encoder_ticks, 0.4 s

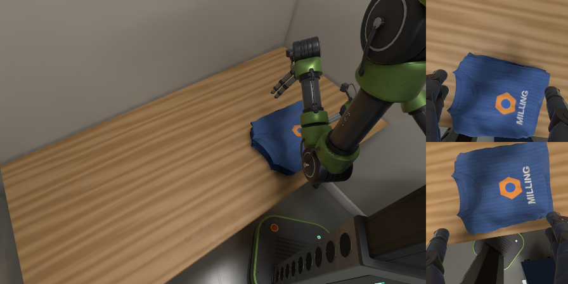R joints -50 -5 121 38 -88 102, 300 140 1108, 23 24 -94, 64 -77 -5, 126, tips 0 -75 146, 12 73 147, -12 74 147. L joints 16 -11 128 27 -84 122, 449 295 1112, 17 18 -97, 74 -67 1, 126, tips 0 75 146, 12 -74 147, -12 -74 147. Torso joints 837. Base. Camera -332 463 1769, 56 9 -82, 20 -98 3
1482,1990,3420,2485,1046,3204,126,0,-75,146,12,73,147,-12,74,147,2231,1926,3508,2353,1094,3433,126,0,75,146,12,-74,147,-12,-74,147,837,0,0,2048

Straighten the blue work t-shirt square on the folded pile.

done
